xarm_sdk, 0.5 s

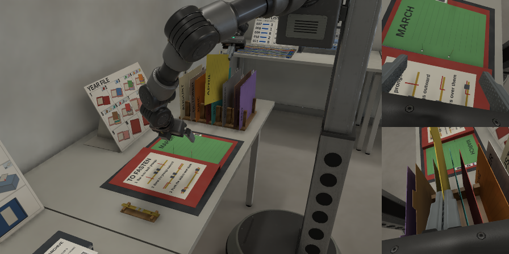R 409 -241 300, -2 81 -59, 100 -3 -7, 0. L 415 339 145, -1 -70 -71, -100 1 0, 110. Base. Camera -40 1306 690, 35 -83 -43, -92 -39 1
right.set_servo_cartesian([408.8, -241.4, 300.1, -173.4, -53.6, 83.1])
right.set_gripper_position(2)
left.set_servo_cartesian([414.9, 338.5, 144.9, 179.7, -44.8, -90.3])
left.set_gripper_position(850)
base.move(0.0, 0.0, 0.0)

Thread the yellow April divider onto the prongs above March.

right.set_servo_cartesian([421.8, -122.2, 323.6, -149.1, -62.7, 50.8])
left.set_servo_cartesian([414.6, 338.7, 145.2, 179.8, -44.8, -90.3])
